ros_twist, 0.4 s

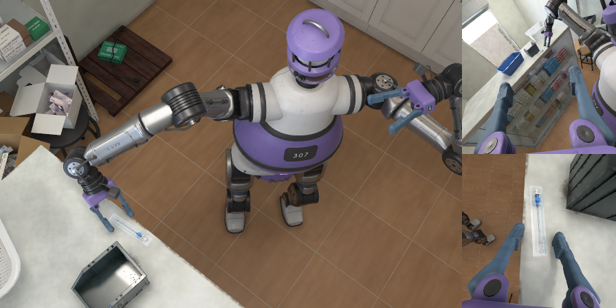R 388 -605 18, 54 35 -76, 56 -83 2, 52. L 278 117 288, 21 -94 -26, -95 -14 -27, 100. Camera 838 -392 1295, -43 9 -90, 13 99 4

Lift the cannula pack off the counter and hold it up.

right_twist: {linear: {x: -0.001, y: 0.001, z: 0.000}, angular: {x: 0.01, y: 0.01, z: 0.00}}
right_gripper: {position: 0.016}
left_twist: {linear: {x: 0.000, y: 0.000, z: 0.000}, angular: {x: 0.00, y: 0.00, z: 0.00}}
left_gripper: {position: 0.100}
